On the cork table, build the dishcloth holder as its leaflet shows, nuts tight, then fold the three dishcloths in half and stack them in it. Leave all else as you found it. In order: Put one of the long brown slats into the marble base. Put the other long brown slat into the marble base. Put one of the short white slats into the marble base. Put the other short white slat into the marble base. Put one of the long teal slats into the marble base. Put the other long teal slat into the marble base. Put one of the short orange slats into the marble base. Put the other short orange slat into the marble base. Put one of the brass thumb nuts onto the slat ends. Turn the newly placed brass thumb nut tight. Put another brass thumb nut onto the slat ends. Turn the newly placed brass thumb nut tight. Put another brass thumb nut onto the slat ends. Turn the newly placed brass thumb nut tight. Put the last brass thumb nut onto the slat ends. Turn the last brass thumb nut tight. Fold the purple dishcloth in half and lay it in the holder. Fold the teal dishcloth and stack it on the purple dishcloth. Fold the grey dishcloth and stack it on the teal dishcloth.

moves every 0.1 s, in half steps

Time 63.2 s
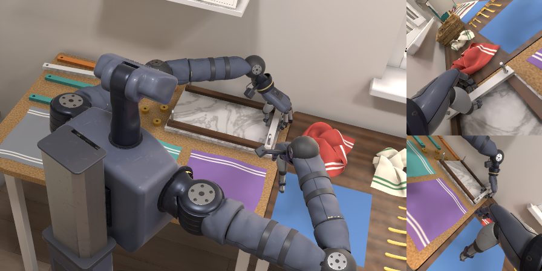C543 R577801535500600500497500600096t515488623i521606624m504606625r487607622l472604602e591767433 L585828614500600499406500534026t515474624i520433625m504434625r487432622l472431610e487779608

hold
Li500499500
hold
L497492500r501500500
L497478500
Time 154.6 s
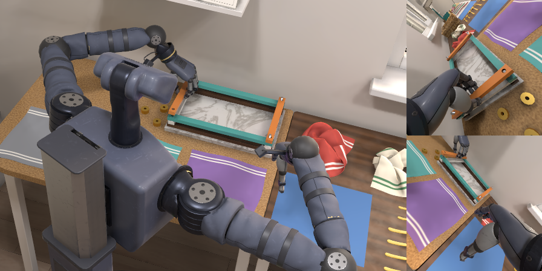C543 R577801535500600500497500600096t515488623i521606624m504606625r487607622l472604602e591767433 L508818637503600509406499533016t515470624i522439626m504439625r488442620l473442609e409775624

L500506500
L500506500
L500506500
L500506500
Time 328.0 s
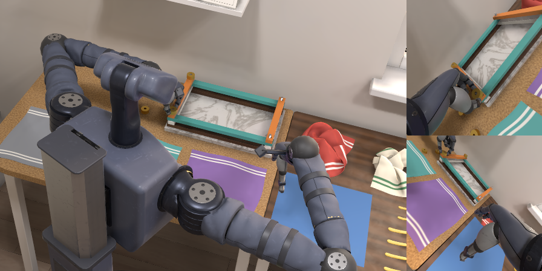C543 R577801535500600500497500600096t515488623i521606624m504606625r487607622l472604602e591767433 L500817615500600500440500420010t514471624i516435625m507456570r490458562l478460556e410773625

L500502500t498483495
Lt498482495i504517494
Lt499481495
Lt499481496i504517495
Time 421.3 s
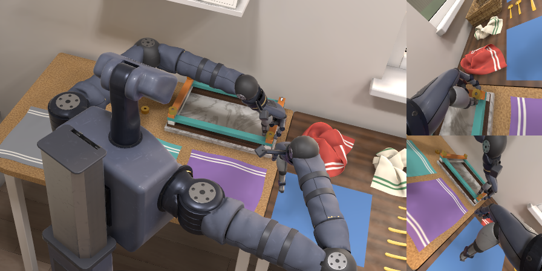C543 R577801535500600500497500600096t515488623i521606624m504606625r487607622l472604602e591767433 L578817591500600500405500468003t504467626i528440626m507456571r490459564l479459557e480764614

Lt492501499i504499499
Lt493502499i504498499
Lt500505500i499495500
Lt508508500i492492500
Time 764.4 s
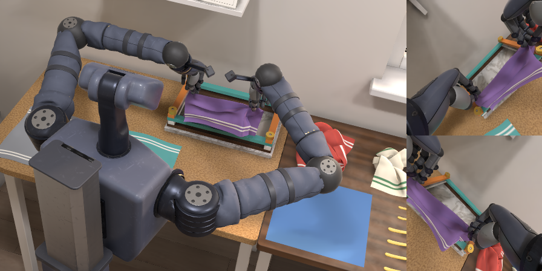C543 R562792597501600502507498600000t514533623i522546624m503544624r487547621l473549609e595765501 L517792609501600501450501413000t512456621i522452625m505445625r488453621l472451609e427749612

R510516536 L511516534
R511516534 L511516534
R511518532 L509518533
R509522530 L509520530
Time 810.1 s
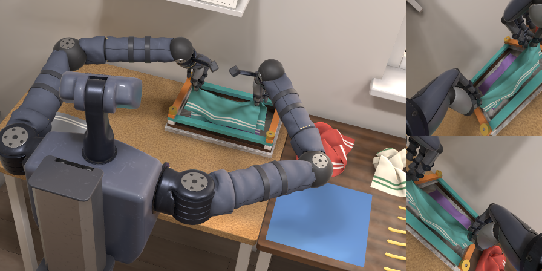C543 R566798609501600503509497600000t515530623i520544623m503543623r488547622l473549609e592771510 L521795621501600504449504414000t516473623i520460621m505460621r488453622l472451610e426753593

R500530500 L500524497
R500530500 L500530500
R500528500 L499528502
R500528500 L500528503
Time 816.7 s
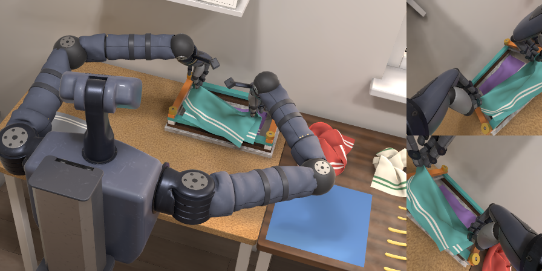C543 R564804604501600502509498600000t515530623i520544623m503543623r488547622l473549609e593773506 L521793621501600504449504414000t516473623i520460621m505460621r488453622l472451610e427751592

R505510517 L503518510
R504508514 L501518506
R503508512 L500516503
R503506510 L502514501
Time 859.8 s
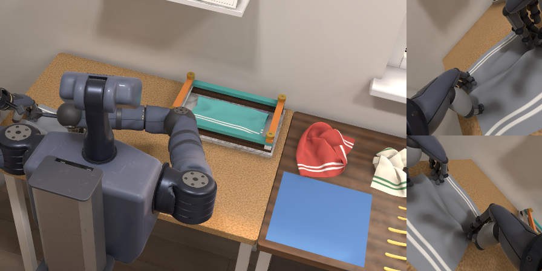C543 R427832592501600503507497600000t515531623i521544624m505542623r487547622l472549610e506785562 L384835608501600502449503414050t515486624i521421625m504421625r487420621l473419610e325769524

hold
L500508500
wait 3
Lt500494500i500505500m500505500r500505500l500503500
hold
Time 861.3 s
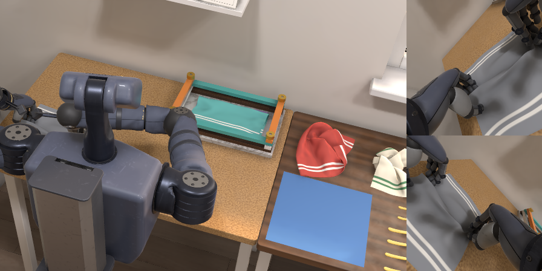C543 R427832592501600503507497600000t515531623i521544624m505542623r487547622l472549610e506785562 L384835608501600502449502414036t514486624i521435625m504434625r487435621l473428610e325769524

Li500505500m500505500r500505500l500504500
Li500505500m500505500r500505500l500505500
Li500506500m500505500r500505500l500505500
L498508499i500506499m500505500r500505500l500505500
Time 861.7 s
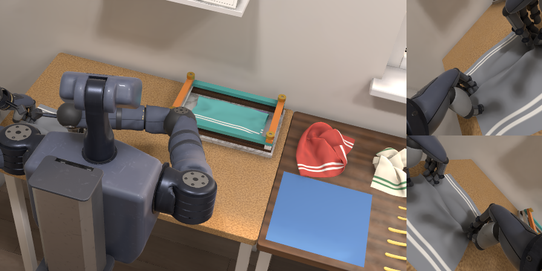C543 R427832592501600503507497600000t515531623i521544624m505542623r487547622l472549610e506785562 L384835608501600502449503414032t514487624i521439626m504440625r487441621l473434610e325769524

L498508499i500507499m500505500r500505500l500506500
Li500503499m500505500r500505500l500506500
L498506499m500505500r500505500l500506500
Lm500506500r500505500l500506500
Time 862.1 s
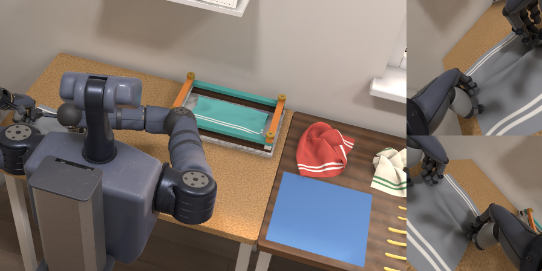C543 R427832592501600503507497600000t515531623i521544624m505542623r487547622l472549610e506785562 L384835608501600502449503414028t514487624i521443625m504444626r487447622l472441610e325769524

Lt501494500i500501500m500501499l500507500
L497508498t501481498i499508498m500504498l500506500
Lt502469493i499514495m501508496r500501500l500505499
Lt503461488i499518492m501510495r500502500
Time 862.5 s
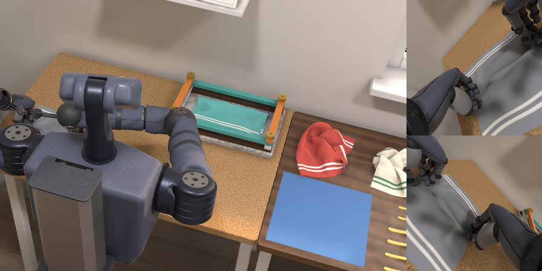C543 R427832592501600503507497600000t515531623i521544624m505542623r487547622l472549610e506785562 L384836607501600502449502414002t516468622i521452623m504450624r487450622l472448609e325769524

L500506503500500500500t503469489i499514494m501509496r500503500l500504500
Li497512495m500509497
L498506499t501476491i495512496m500510497
Lt501475490i495513495m501511496
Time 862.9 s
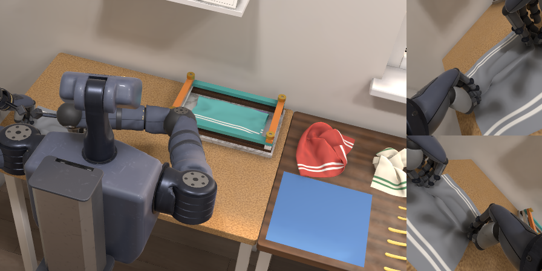C543 R427832592501600503507497600000t515531623i521544624m505542623r487547622l472549610e506785562 L384836608501600502449503414000t516465622i522454624m503452624r487453622l472451610e325769524

Lt501474489i495514494m502511496
Lt503473489i498517492
L499508502
Lt503475489
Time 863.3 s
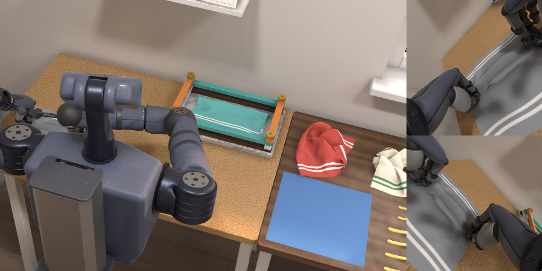C543 R427832592501600503507497600000t515531623i521544624m505542623r487547622l472549610e506785562 L384836607501600502449503414000t515462622i520457623m503455624r487453622l472451610e325769524

hold
Lt504474488
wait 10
L499500502
L496498502
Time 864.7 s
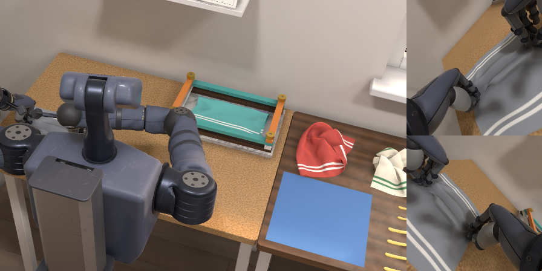C543 R427832592501600503507497600000t515531623i521544624m505542623r487547622l472549610e506785562 L384835607501600502449502414000t515461622i520455624m503454625r487453622l472451610e325769524

L496496502
L497492500
L500490500
L502488501
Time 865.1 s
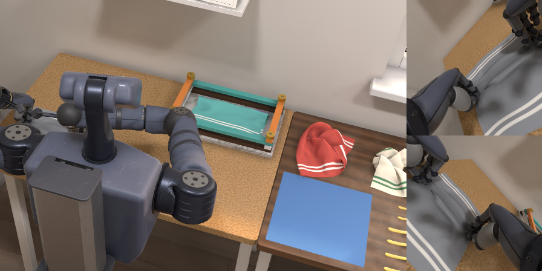C543 R427832592501600503507497600000t515531623i521544624m505542623r487547622l472549610e506785562 L384834608501600502449502414000t515460621i521454624m503454625r487453622l472451610e325769523

L500488500t504476489
L500490500
hold
hold
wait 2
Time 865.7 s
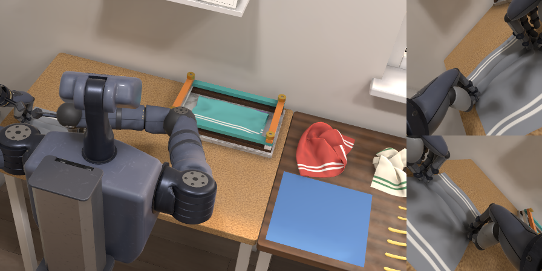C543 R427832592501600503507497600000t515531623i521544624m505542623r487547622l472549610e506785562 L384832608501600502449502414000t514460622i521454624m503454625r487453622l472451610e324768523

R500492500 L501492498
R500486500 L500486497
R500484500 L500482497
R502484501 L501482498
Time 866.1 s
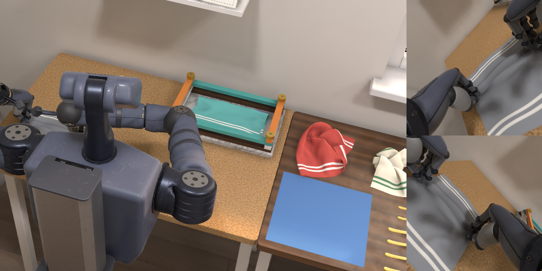C543 R427830592501600503507497600000t515531623i521544624m505542623r487547622l472549610e506784563 L384830607501600502449502414000t514460622i521454624m503454625r487453622l472451610e324768522

R502484501 L500484500
R502484501 L500486500
R500484500 L498484499
R500484500e500480503 L500484497
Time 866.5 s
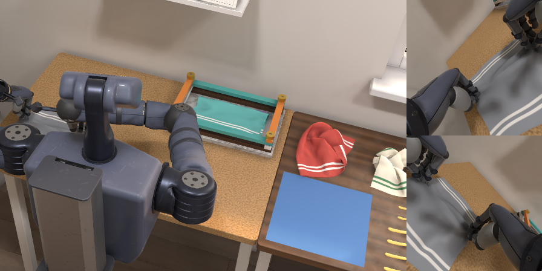C543 R427826593501600503507497600000t515531623i521544624m505542623r487547622l472549610e506782563 L384826607501600502449502414000t514460622i521454624m503454625r487453622l472451610e324768521

R502484501e505472504 L501484498
R502486501e500476503 L500484500
R500490500e499484502 L500490500
R500496500
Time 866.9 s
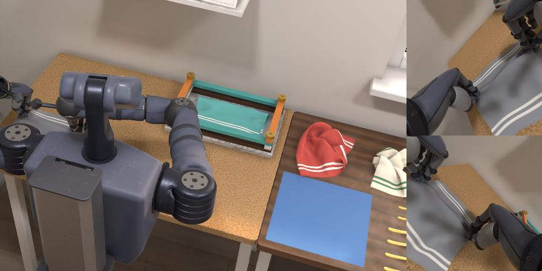C543 R427823593501600503507497600000t515531623i521544624m505542623r487547622l472549610e506777564 L384823607501600502449502414000t514460622i521454624m503454625r487453622l472451610e324768521

hold
hold
hold
R500492500 L500492500
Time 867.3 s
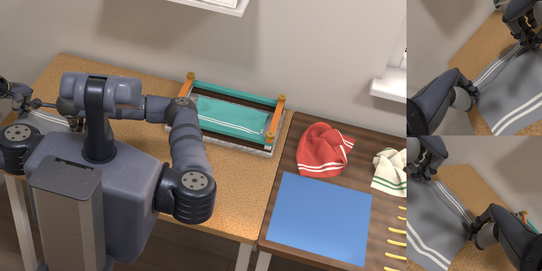C543 R427823593501600503507497600000t515531623i521544624m505542623r487547622l472549610e506777564 L384823607501600502449502414000t514460622i521454624m503454625r487453622l472451610e324768521

R502484501 L500482500
R502472501e499472502 L501472498
R502464501e502456501 L501464498e501506496
R503454502e502454501 L501456498e499510502
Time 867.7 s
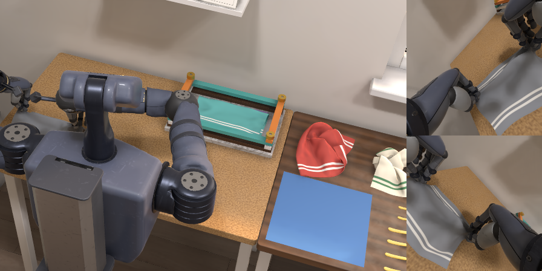C543 R427817593501600503507497600000t515531623i521544624m505542623r487547622l472549610e506771564 L384817607501600502449502414000t514460622i521454624m503454625r487453622l472451610e324768520

R505450504e506452499 L502450501
R509448507e507444498 L508450503
R513452510e511444496 L512452504
R517454511e515444494 L518452509
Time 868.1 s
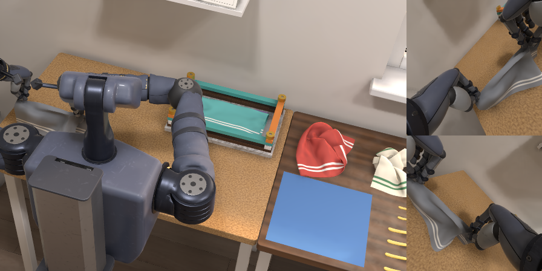C543 R429806595501600503507497600000t515531623i521544624m505542623r487547622l472549610e508759563 L386806608501600502449502414000t514460622i521454624m503454625r487453622l472451610e324770523

R523454513e521452493 L521454512
R526456513e523458493 L524456511
R526458513e523456490 L528458512
R531464512e527464491 L533464511
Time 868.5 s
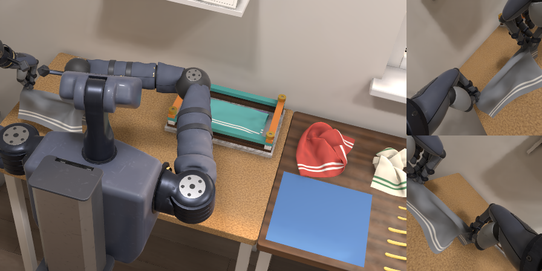C543 R435796598501600503507497600000t515531623i521544624m505542623r487547622l472549610e513749562 L391796611501600502449502414000t514460622i521454624m503454625r487453622l472451610e326769531

R537472509 L537472509
R543480506 L543480506
R550488504 L549488503
R552492503 L552492503
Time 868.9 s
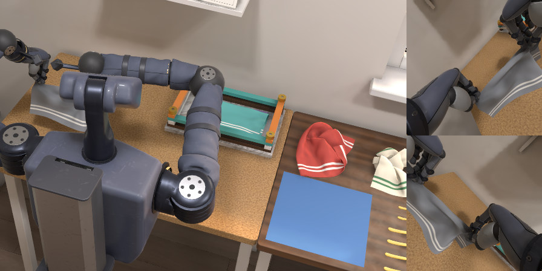C543 R445793599501600503507497600000t515531623i521544624m505542623r487547622l472549610e522746561 L401792612501600502449502414000t514460622i521454624m503454625r487453622l472451610e328768540

R552492503 L552492503
R552492503 L552492503
R552494503 L553492501
R552494503 L553494501
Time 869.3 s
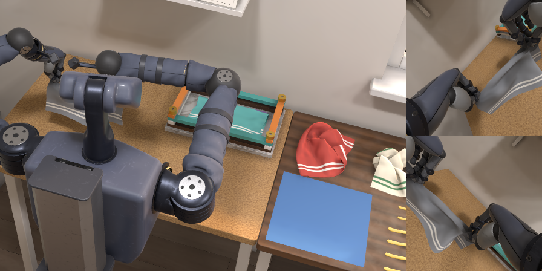C543 R456791600501600503507497600000t515531623i521544624m505542623r487547622l472549610e533746559 L412791612501600502449502414000t514460622i521454624m503454625r487453622l472451610e332766550

R552494503 L552494503
R552492503 L552492503
R552492503 L552492503
R553492501 L552492503
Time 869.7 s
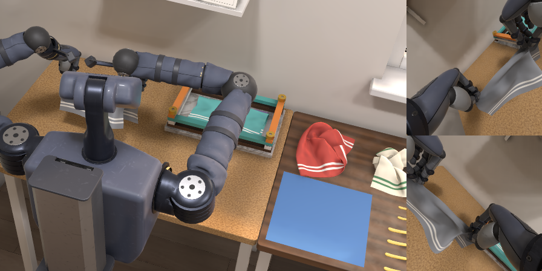C543 R468789601501600503507497600000t515531623i521544624m505542623r487547622l472549610e543746555 L424789613501600502449502414000t514460622i521454624m503454625r487453622l472451610e338765560

R553492501 L552492503
R552494503 L552492503
R552494503 L553492501
R551494500e542512480 L552494498
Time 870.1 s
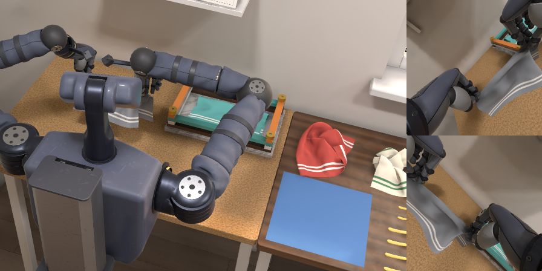C543 R479788601501600503507497600000t515531623i521544624m505542623r487547622l472549610e553746551 L435788614501600502449502414000t514460622i521454624m503454625r487453622l472451610e346763570

R551494497e543522481 L551496497
R552496493e543520478 L551498494
R552498490 L552498490
R551498487 L551498487e540486530
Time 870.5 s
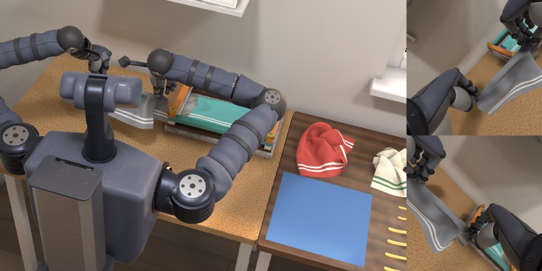C543 R490787600501600503507497600000t515531623i521544624m505542623r487547622l472549610e563750546 L446787612501600502449502414000t514460622i521454624m503454625r487453622l472451610e355761578

R551498487 L550498486e540484527
R550498486 L550498486
R550498486 L550498486
R550498489 L550498486
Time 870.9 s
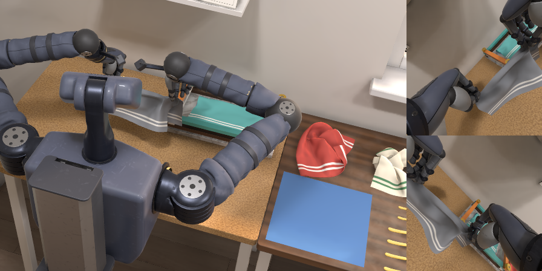C543 R501787597501600503507497600000t515531623i521544624m505542623r487547622l472549610e572752538 L457787609501600502449502414000t514460622i521454624m503454625r487453622l472451610e364759584

R551498487 L551498487
R550498486 L551498487
R550500486 L550498486
R551500487 L550498486
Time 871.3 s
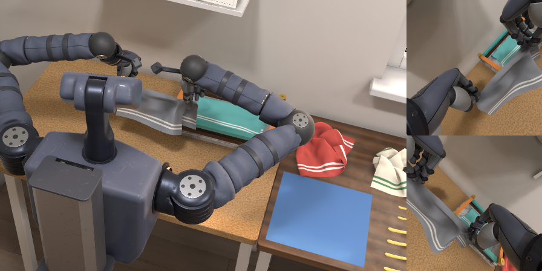C543 R513787594501600503507497600000t515531623i521544624m505542623r487547622l472549610e580754530 L468786607501600502449502414000t514460622i521454624m503454625r487453622l472451610e375757589

R551498487 L550500486e549486516
R550498486 L551500487e548482513
R550498486 L551498487e551488513
R551498487 L550498486
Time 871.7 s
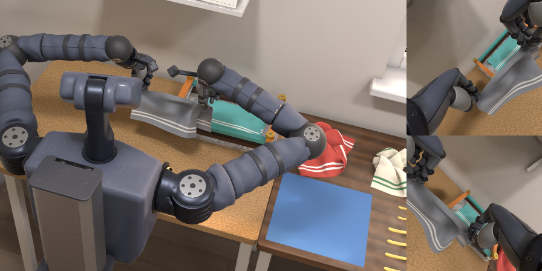C543 R524786591501600503507497600000t515531623i521544624m505542623r487547622l472549610e586756521 L480786604501600502449502414000t514460622i521454624m503454625r487453622l472451610e386754593

R551498487 L548498487
R550498486 L548498487
R550498486 L551498487
R550498489 L551498487
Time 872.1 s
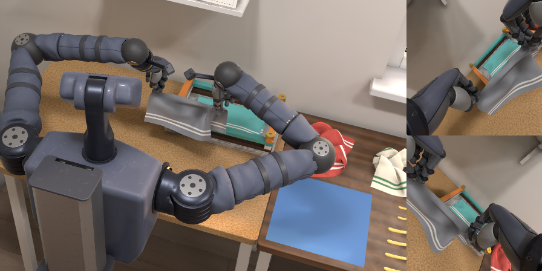C543 R535786588501600503507497600000t515531623i521544624m505542623r487547622l472549610e591758511 L491786601501600502449502414000t514460622i521454624m503454625r487453622l472451610e398753594

R550498489 L551498487
R551500487 L550498486
R551500487 L548498487
R544498489 L544498489e542486495
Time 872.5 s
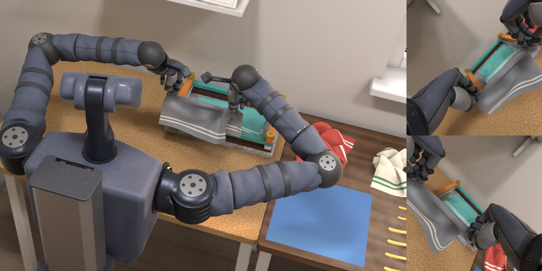C543 R546786586501600503507497600000t515531623i521544624m505542623r487547622l472549610e594761501 L502786598500600502449502414000t514460622i521454624m503454625r487453622l472451610e409751595

R537498491 L537500491e538488494
R529498492 L529500492
R519498495 L519500495
R510498497 L510498497
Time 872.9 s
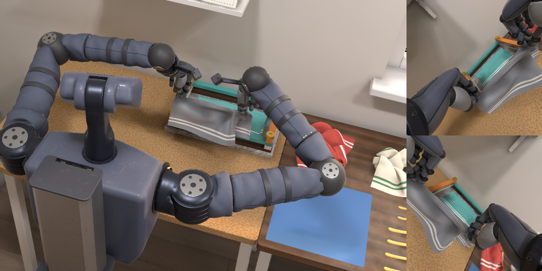C543 R552786585501600503507497600000t515531623i521544624m505542623r487547622l472549610e595762496 L508786597501600502449502414000t514460622i521454624m503454625r487453622l472451610e416750594

hold
hold
hold
hold
hold
